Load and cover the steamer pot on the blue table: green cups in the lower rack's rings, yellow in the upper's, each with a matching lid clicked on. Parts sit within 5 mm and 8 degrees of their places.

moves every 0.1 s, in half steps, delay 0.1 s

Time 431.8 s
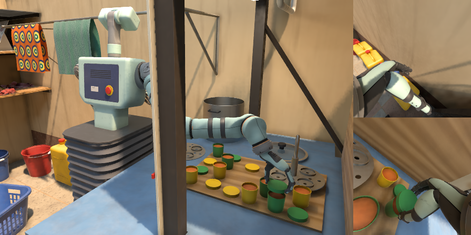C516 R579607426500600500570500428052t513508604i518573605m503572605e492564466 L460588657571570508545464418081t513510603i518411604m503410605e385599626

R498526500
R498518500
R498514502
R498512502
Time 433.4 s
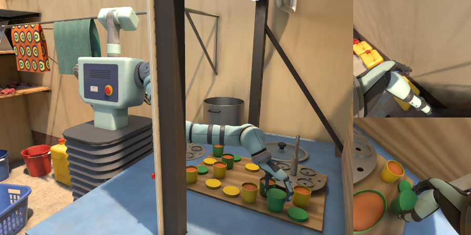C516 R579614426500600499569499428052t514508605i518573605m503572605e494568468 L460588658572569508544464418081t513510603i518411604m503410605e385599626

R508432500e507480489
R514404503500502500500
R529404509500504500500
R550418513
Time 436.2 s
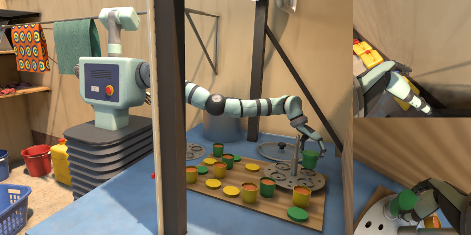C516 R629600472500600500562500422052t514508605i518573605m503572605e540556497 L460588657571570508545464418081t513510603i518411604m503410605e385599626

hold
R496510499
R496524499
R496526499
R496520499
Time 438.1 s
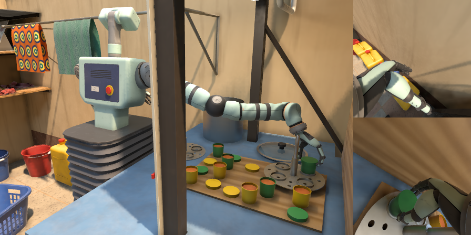C516 R629607472500600500562500422059t514504605i518576605m503575605e540557499 L460588657571570508545464418081t513510603i518411604m503410605e385599626

R466438523500482500500t499486498i500509499m501513500
R440446540500474500500i500507499e438532437
R423466550500470500500t500495499
R413486558502470500500
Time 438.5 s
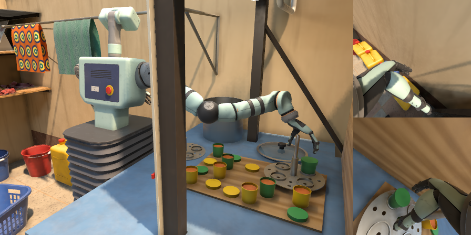C516 R621595479501600499573499432081t513490603i518588604m503589605e531561489 L460588657571570508545464418081t513510603i518411604m503410605e385599626

R411496560502470502500m500501500
R413498560502470502500
R413498560502470502500
R413498560502468502500
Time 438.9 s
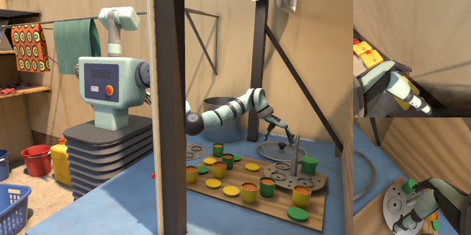C516 R602594492501600499587498450081t513489603i518589604m504590605e515570480 L460588657571570508545464418081t513510603i518411604m503410605e385599626

R413498560502468502500e442510475
R410500562501470504500
R413500560503470505500t500501500
R415504559503468503500
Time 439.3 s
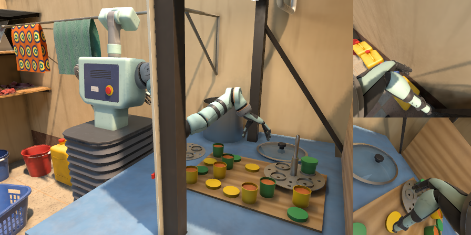C516 R583594505501600499596499471081t513489603i518589604m504590605e502574475 L460588657571570508545464418081t513510603i518411604m503410605e385599626

R422528554502468502500
R435550545502470502500
R459554528502476502500
R481546512502484500500
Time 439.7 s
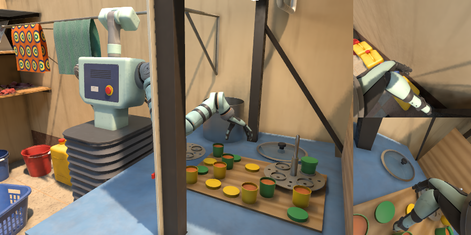C516 R568602516501600499600499494081t513490603i518589604m504590605e489577474 L460588657571570508545464418081t513510603i518411604m503410605e385599626

R493524505502492500500
R498504502
R498498500
hold
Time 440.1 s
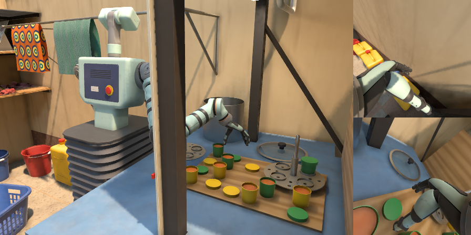C516 R567607517500600500600500499081t513490603i518589604m504590605e485579475 L460588657571570508545464418081t513510603i518411604m503410605e386599626

hold
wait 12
R496522499t500510502i500497501m500496500
R496546501t500511502i500495501m500495500
R496556501t500510501m500495500
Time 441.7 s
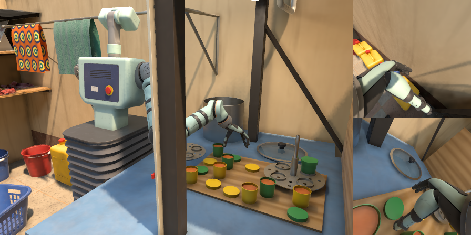C516 R567611517500600500600500499081t513494604i518588605m504588605e484580475 L460588657571570508545464418081t513510603i518411604m503410605e385599626

R496558501t500506500i500495500m500495500
R498546502t500505500i500495500m500495500
R498530500t500505500i500495500m500495500
R498518500t500506500i500495500m500495500
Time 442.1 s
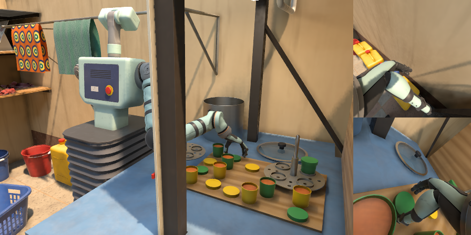C516 R567623517500600500600500499066t513503604i518581605m504582605e480584479 L460588657571570508545464418081t513510603i518411604m503410605e385599626

R498508500t500506500i500495500m500495500
R498500500t500505500i500495500m500495500
Rt500505500i500495500m500495500
Rt499500500i500501500m500495500
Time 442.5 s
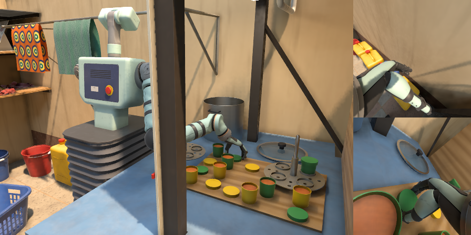C516 R567625517500600500600500499056t513507604i518576605m504576605e479585480 L460588657571570508545464418081t513510603i518411604m503410605e385599626

Ri500499500m499500500
R498492500t500508500i500495500m500498500
R496472499t501516499i500489500m500496500
R497448497500498500500t502522498i499486500m500494500
R494426490t502520497m500494499
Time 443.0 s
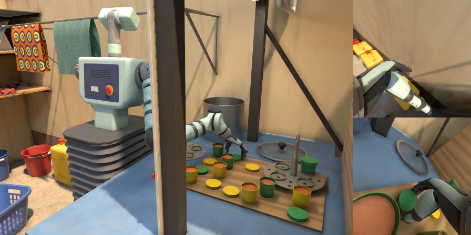C516 R567623517500600500600500499054t513508605i518575605m503575605e480584479 L460588657571570508545464418081t513510603i518411604m503410605e385599626

R487412483t502520497i499486500m500493499
R478416468
R471428455500498500500t501519497
R461458438e445458469
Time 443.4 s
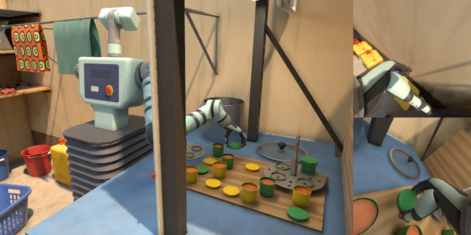C516 R564606513500600500600500500053t513509605i518575605m503574605e480577472 L460588657571570508545464418081t513510603i518411604m503410605e385599626

R454488430500498500500e426470483
R464508443e435486496
R477516464e458498503
R489510483500500502500e479500501
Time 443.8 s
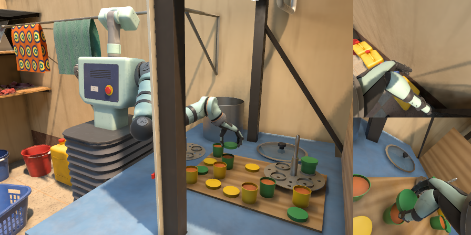C516 R556602500500600500600500502053t513509605i518575605m503574605e467570468 L460588657571570508545464418081t513510603i518411604m503410605e385599626

R497502495
R498498500
hold
R496500501t501524496i500483499m501491499
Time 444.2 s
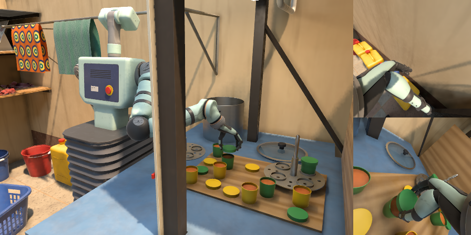C516 R555604498499600500600501502053t513509605i518575605m503574605e465570468 L460588657571570508545464418081t513510603i518411604m503410605e385599626

R493514503500500498500t502536490i499474496m501487498
R491530504t502539488i499472496m501486498
R493532503t503540487i499471495m500485497
R496526501
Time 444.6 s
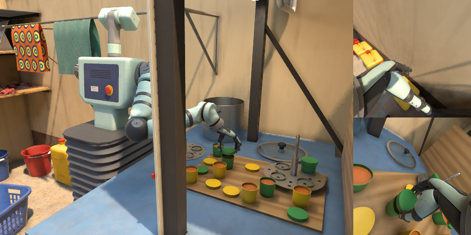C516 R554608498500600500600500502052t512510605i518574605m503574605e463572470 L460588657571570508545464418081t513510603i518411604m503410605e385599626

R498520502
R498514500
R500512500
R500512500
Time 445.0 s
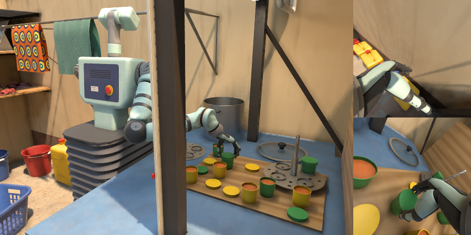C516 R554613498500600500600500502052t512510605i518574605m503574605e461575473 L460588657571570508545464418081t513510603i518411604m503410605e385599626

R498516500
R498518500
R500518500
hold
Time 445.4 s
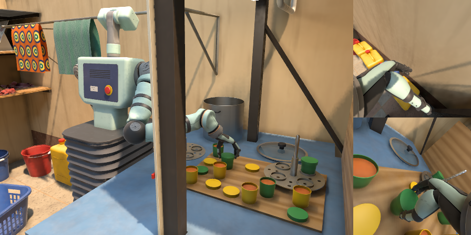C516 R554614499501600500600499502051t511510604i518574605m503574605e461576473 L460588657572569508544464418081t513510603i518411604m503410605e385599626

hold
R500490498
R504466493502502502500
R523446472502508500500
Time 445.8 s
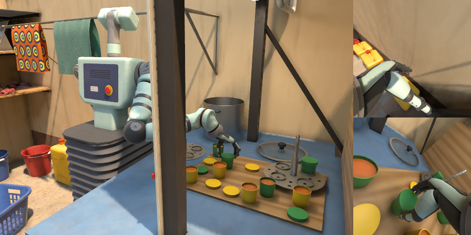C516 R554612498500600500600500501052t511510604i518574605m503574605e461575473 L460588657571569508545464418081t513510603i518411604m503410605e385599626

R538438449500514500500e540468470
R551448436500516500500e547472474
R560464434500516500500e551480481
R566478433498516500500e556486488
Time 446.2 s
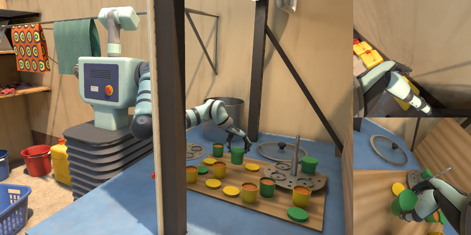C516 R564602487500600501600500491052t511510604i518574605m503574605e469569467 L460588657571569508545464418081t513510603i518411604m503410605e385599626

R570486434498514498500
R572492436498514498500
R575494439498516498500
R579494442498516500500
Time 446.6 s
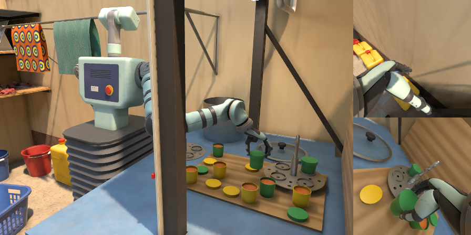C516 R580600472500600501598501480052t511510604i518574605m503574605e482566465 L460588657571570508545464418081t513510603i518411604m503410605e385599626

R580496446498516500500
R583496451498516498500
R586494456497516497500
R587494458497516497500
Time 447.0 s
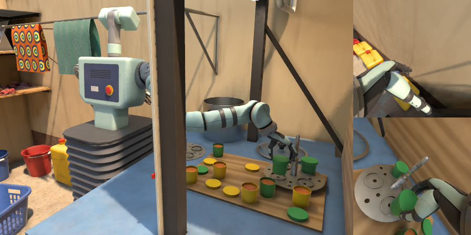C516 R598600461499600501595501469052t511510604i518574605m503574605e500563467 L460588657571570508545464418081t513510603i518411604m503410605e385599626

R586496464498516498500
R567496474498512498500
R547494482497508497500
R523494491
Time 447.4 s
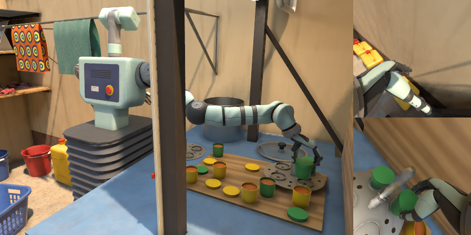C516 R615600454500600502591501459052t511510604i518574605m503574605e519558475 L460588657571570508545464418081t513510603i518411604m503410605e385599626

hold
hold
hold
hold
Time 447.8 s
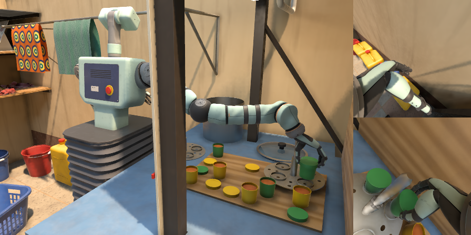C516 R617600453501600500591500459052t511510604i518574605m503574605e523556477 L460588657571570508545464418081t513510603i518411604m503410605e385599626

R498512502
R497526503498500502500
R498528502
R498522502
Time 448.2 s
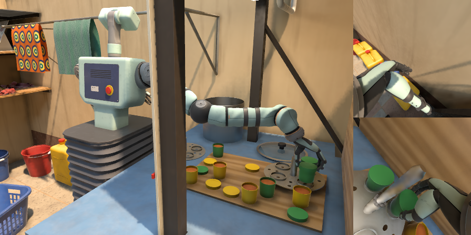C516 R617604453500600499591500459052t511510604i518574605m503574605e523558478 L460588657571570508545464418081t513510603i518411604m503410605e385599626

R496514499
R496506499
hold
R498500502
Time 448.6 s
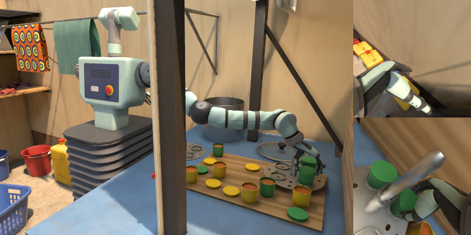C516 R617608453500600499591500459052t511510604i518574605m503574605e524559480 L460588657571569508545464418081t513510603i518411604m503410605e385599626

hold
hold
R498498500502500500500t504531493i499478498m501489499
Rt501511499i500493500m500496500
Rt500499500i500501500m500501500
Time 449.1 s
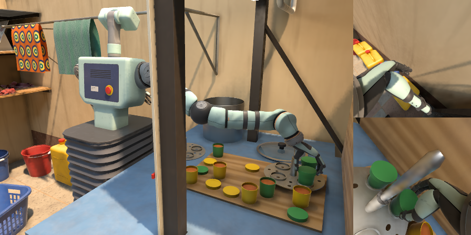C516 R617608453500600500591500458052t511510604i518574605m503574605e524559480 L460588657571570508545464418081t513510603i518411604m503410605e385599626

R498496500t500499500i500501500m500501500
Rt500499500i500502500m500502500
R498490502t500499500i500502500m500502500
R496466501500496500500t501495499i500506500m500506500
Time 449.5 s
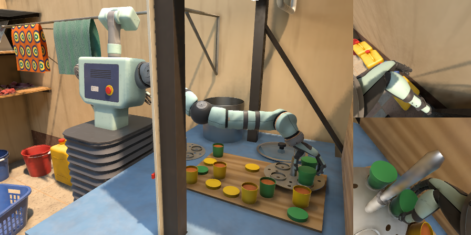C516 R617608453500600500591500458057t511507604i518576605m503576605e524559480 L460588657571570508545464418081t513510603i518411604m503410605e385599626

R495440503500490500500t501486499i500510500m500510500
R491420514500480500500t502484499i500511499m500512500
R486408528500470500500t501487499m501509500
R477410546500466500500t501493499
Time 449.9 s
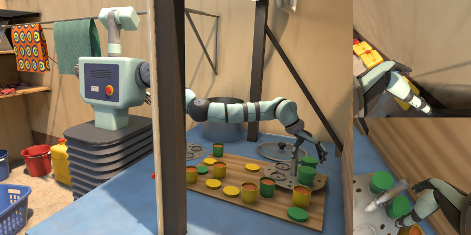C516 R616594456500600500595500469081t512493604i518588605m503587605e522555476 L460588657571570508545464418081t513510603i518411604m503410605e385599626

R471426565502466500500i499501500
R466460580502464500500
R462494588502464502500e473526494
R464532580502464502500t500501500
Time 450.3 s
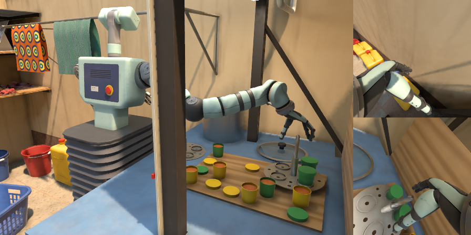C516 R610582471500600499600500495081t513489603i518589604m504590605e516553471 L460588657571570508545464418081t513510603i518411604m503410605e385599626

R471562567502464500500
R478582550502464500500
R484590535502464500500
R489576520502472500500
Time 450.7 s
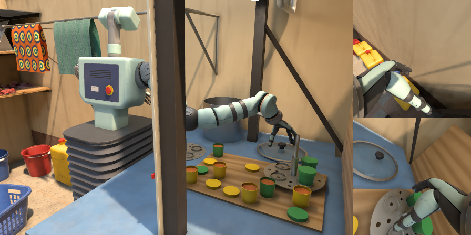C516 R605597484500600499598500522081t513490603i518589604m504590605e511563472 L460588657571570508545464418081t513510603i518411604m503410605e385599626

R492552508502482500500
R495524503502490500500
hold
R498498500
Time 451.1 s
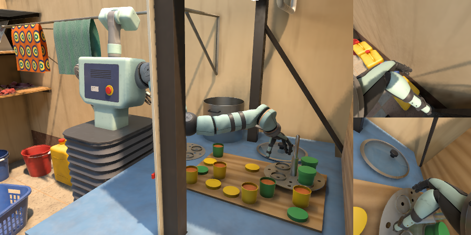C516 R604607486500600500594500534081t513490603i518589604m504590605e510569476 L460588657571570508545464418081t513510603i518411604m503410605e385599626

hold
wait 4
B494503500
B484507500
B473512500
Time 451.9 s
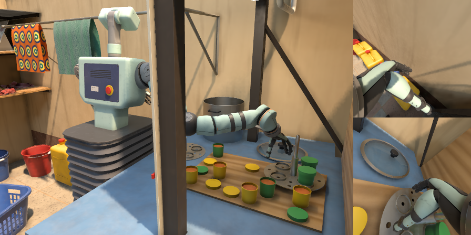C516 R603608486500600500594500534081t513490603i518589604m504590605e509569475 L460588657571570508545464418081t513510603i518411604m503410605e384599625

B462517500
B454520500
B448523500
B444525500
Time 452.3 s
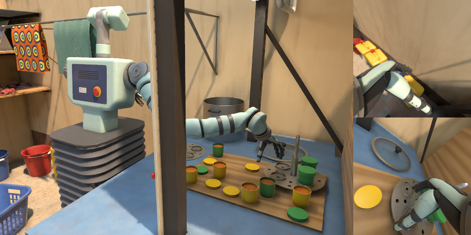C516 R589607476500600500594500534081t513490603i518589604m504590605e495569465 L445588647571569508545464418081t513510603i518411604m503410605e370599615

B442526500
B443525500
B447524500
B452521500
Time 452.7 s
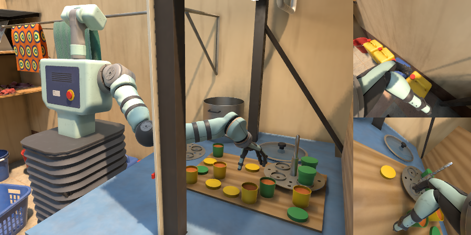C516 R566607460500600500594500534081t513490603i518589604m504590605e473569450 L423588631571569508545464418081t513510603i518411604m503410605e348599600

B460518500
R502498502 B470513500
B481508500
B492504500
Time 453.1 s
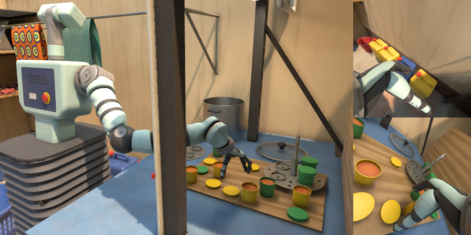C516 R550607448500600501594499534081t513490603i518589604m504590605e457569439 L406587620572569509544464418081t513510603i518411604m503410605e332599589

hold
hold
hold
hold
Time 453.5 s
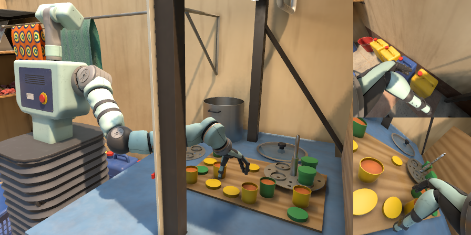C516 R549607448500600500594500534081t513490603i518589604m504590605e455569438 L405588619571570508545464418081t513510603i518411604m503410605e330599588

hold
hold
hold
hold
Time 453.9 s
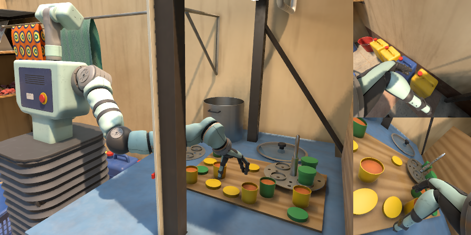C516 R548607448500600500594500534081t513490603i518589604m504590605e455569438 L405588619571569508545464418081t513510603i518411604m503410605e330599588

hold
hold
hold
hold
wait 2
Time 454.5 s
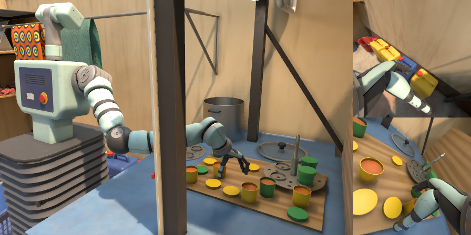C516 R549607448500600500594500534081t513490603i518589604m504590605e455569438 L405588619571570508545464418081t513510603i518411604m503410605e330599588

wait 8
R495520503t500505501i500495501m500497500
R495546505t500510501i500492501m500494500
R497558503t500510501i500492501
R497558503t500508501i500494500m500494500
